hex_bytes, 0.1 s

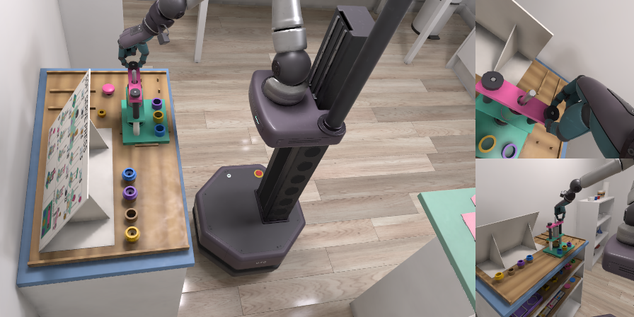R -170 892 982, 1 100 1, -99 1 -15, 12, tips 14 27 124, 16 65 125, 6 44 63, -10 41 57, -22 41 52. Base. Camera 1116, 14 79 59, 98 -17 0

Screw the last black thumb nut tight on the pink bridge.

8088007F981180BA0DFFF800800800800800800800800800800800800800800800800800800
